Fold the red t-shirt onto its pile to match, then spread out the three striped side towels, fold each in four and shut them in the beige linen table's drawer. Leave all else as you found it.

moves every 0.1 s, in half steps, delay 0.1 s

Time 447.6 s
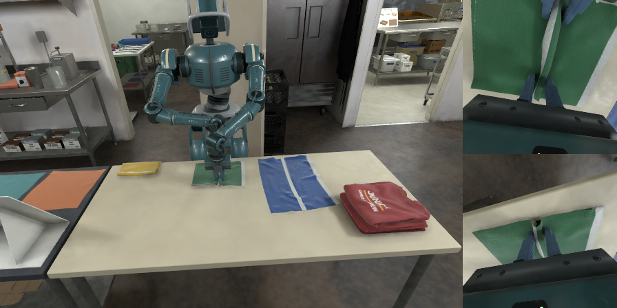C532 R479682509500599484600500501020e406618531 L479681480499599516600501501020e523610530

hold
R498508502500500500494 L500506502502500500494
hold
R500510500502500500494 L498508502502500500494
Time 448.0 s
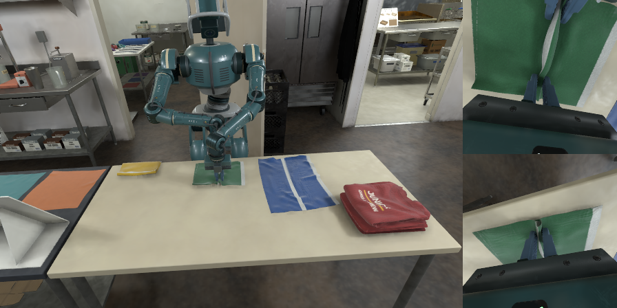C532 R479682509500599484600500501012e405618531 L479681480500599516600500501012e523610530

R500510500502500500494 L498508502500500500494
R500508502 L500508502500500500495
L500508500502500500495
L500508500502500500495
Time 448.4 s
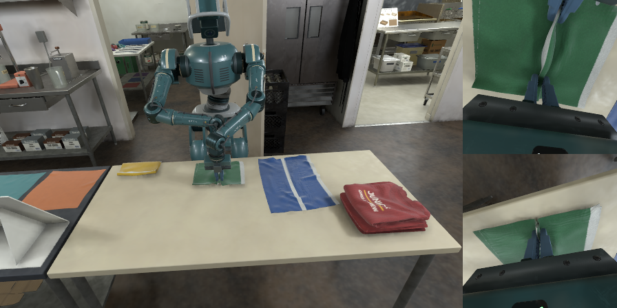C532 R479682509500599484600500501004e405618531 L479681480500599516600500501010e523610530

hold
hold
hold
R500510502
hold
L500506500
R500508502
L500508500
hold
hold
R500510502
hold
hold
hold
R500508502
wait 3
R500510502 L500506500
hold
L500508500
R500508502
hold
hold
R500510502
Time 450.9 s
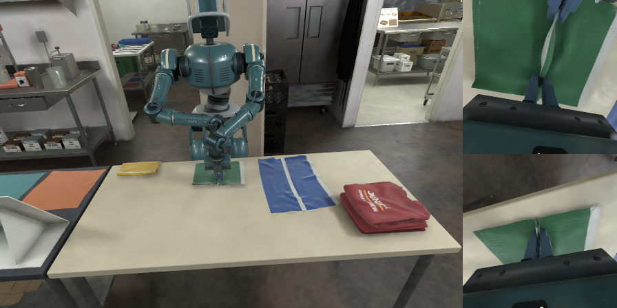C532 R479682509500599484600500501004e405618531 L479681480500599516600500501010e523610530

hold
hold
R500508502
hold
hold
R500510502
L500506500
hold
R500508502 L500508500
hold
hold
hold
R500510502
hold
hold
hold
R500508502
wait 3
R500510500 L500506500
hold
R500508502 L500508500
hold
hold
R500494502 L500494500
R500478502 L500476500
R500454500500498500500 L500454500500498502500
R500438502 L500438502
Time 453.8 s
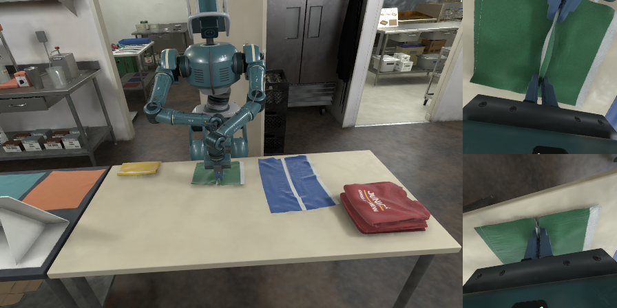C532 R479678509500599485600500501004e405617530 L479676480499599516600501501009e526608529

R498432502500496500500 L500432502500496500500
R496434504500494500500 L500430502500492498500
R493434505500490500500 L498432502502488498500
R489436509500484502500e485462488 L497436506502484500500
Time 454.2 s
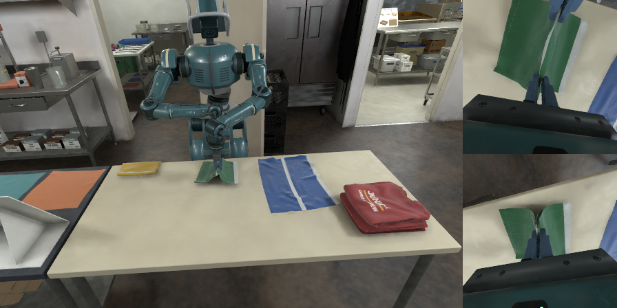C532 R478665509501599484600500505004e403611528 L479663481499599515600500505009e530602527

R477448511502476502500 L493446511500478500500
R464462514502470500500 L490460519498472500500e523484497
R456472515502468500500 L487472523500468500500e522488499
R454478515500468500500 L485478524500468500500
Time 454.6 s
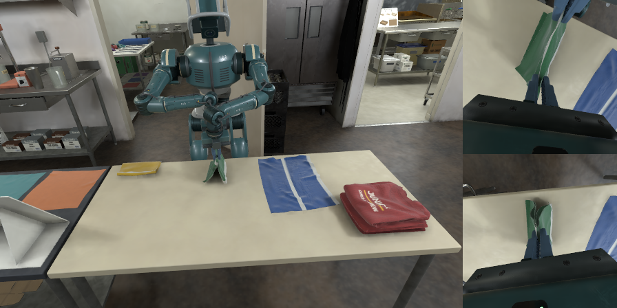C532 R471654512504599485596500526004e394605527 L477652484495599514597501526009e535599527

R452482513500468500500 L485484524500468500500
R452486513500468500500 L485484526500468500500
R454488515500468500500 L485488526502468500500
R454490515500468500500 L485490528502468500500
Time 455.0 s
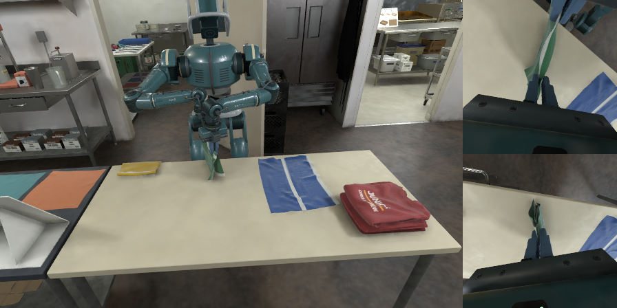C532 R462650515507599486589500546004e382602531 L474649489493599513589501546009e538599527

R454492515500468502500 L485492528500468500500
R454494515500468502500 L484494530500468500500
R456494515500468500500 L482496530500468500500
R458498515500468500500 L482498532500468500500
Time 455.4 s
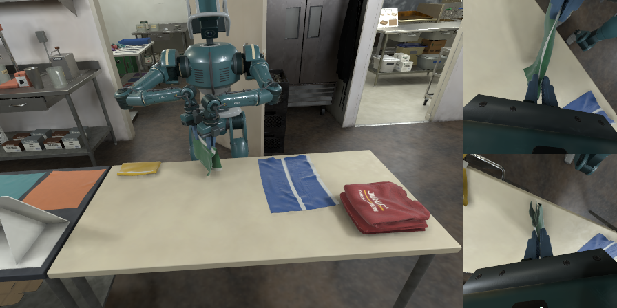C532 R452649518510599488575500566004e371600537 L471647496489599511576501566009e540601528

R460500518500468502500 L482498534502468500500
R462502518502468502500 L482500538502468500500
R464502518502468502500 L481500540500466500500
R464502518500468502500 L479502542500466500500
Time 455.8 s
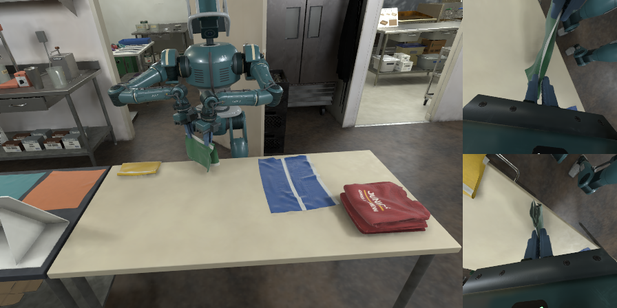C532 R443649522513599491555500584004e363599543 L466647504487599508555500584009e541603529

R463502520500470502500 L479502546500468500500
R465504520500468500500 L478502548500468500500e498506502
R466504518500468500500 L478502548500468500500e496504502
R465504520502468500500 L476504550500468500500
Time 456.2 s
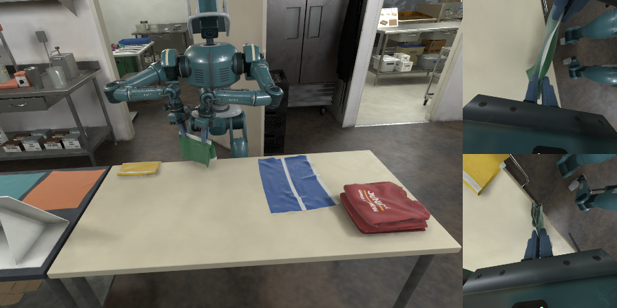C532 R435649526514599494533501594004e355597550 L461647514485599505533501594009e541605529

R465506520502468500500 L476506552500468500500
R467508520500468500500 L476508552502468500500
R469514523500470500500 L474514551502470500500
R471524521500472500500 L476524550500472500500
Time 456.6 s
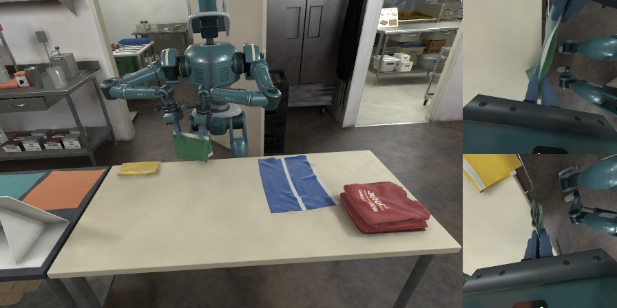C532 R428651531515599498510500599004e349596558 L456649525484599501510500599009e538608530

R478542518500478500500 L481542540500478500500
R484554512500486500500 L487554527500486500500
R491550507500492500500 L492552515500492500500
R496536504 L495538509
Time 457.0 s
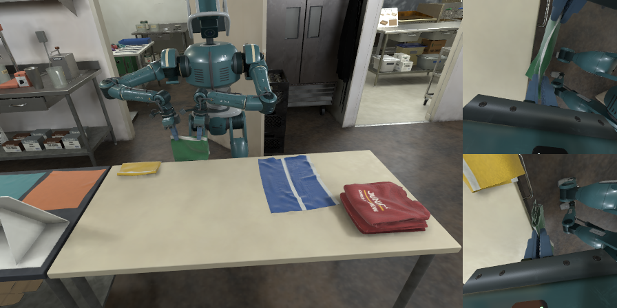C532 R425660534516599500498500600004e347598563 L453658532485599500499500600008e535615532

R498520504 L497518506
L500506502
hold
L500500500500498500500
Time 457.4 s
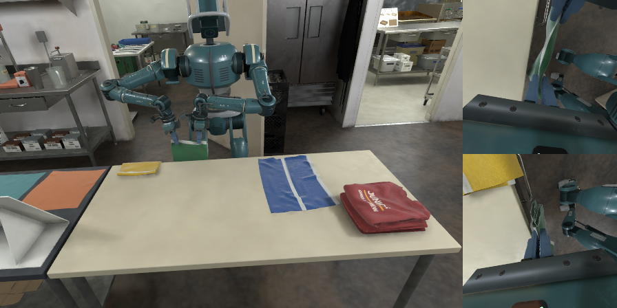C532 R424663534516599500498500600004e347599563 L452662532484599499498500600008e535616533

R500500498500498500500
hold
R500500500
hold
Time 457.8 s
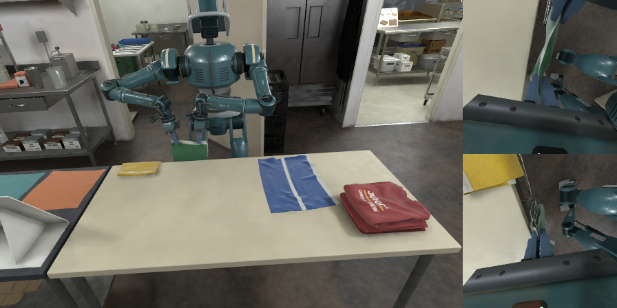C532 R424663534516599500497500600004e347599563 L452662532484599499497500600008e535616533

hold
hold
hold
hold
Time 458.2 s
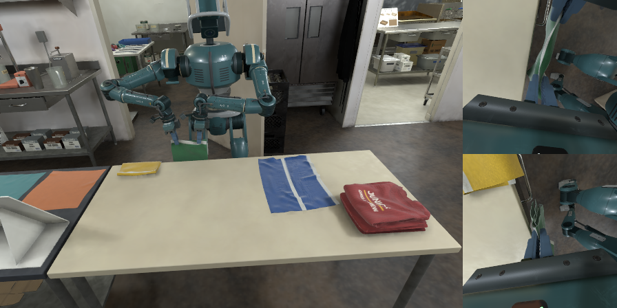C532 R424663534516599500497500600004e347599563 L452662532484599499497500600008e535616533

R498508496 L500508496
R499516490 L501516490
R500522484e507502489 L500526482502502500500
R501526478500502500500 L501528476
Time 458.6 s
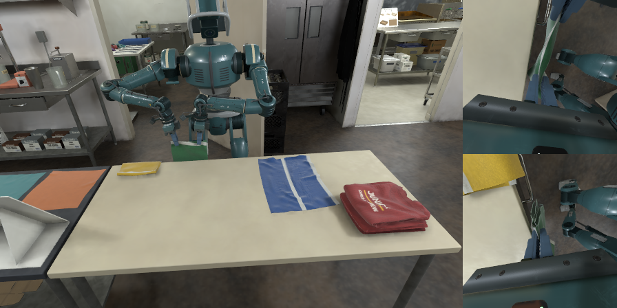C532 R424666533516599501497500600004e348600562 L452664531484599499497500600008e535617533

R501528472 L501528472
R502526468 L501526470
R500522466 L500524468
R500520464 L500522466
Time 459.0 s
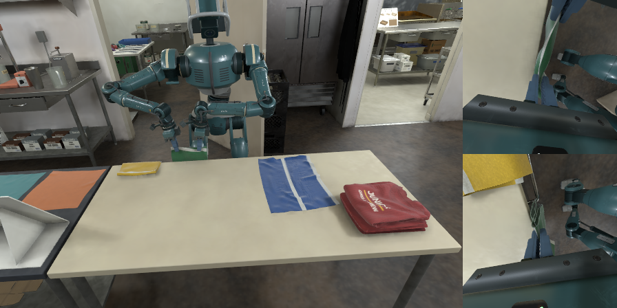C532 R425671526516599501498500600004e350602559 L453670525484599500498499600008e535618534

R500518464 L500518464
R502516462 L502516462
R500514462 L500514462
R501514460 L500514462
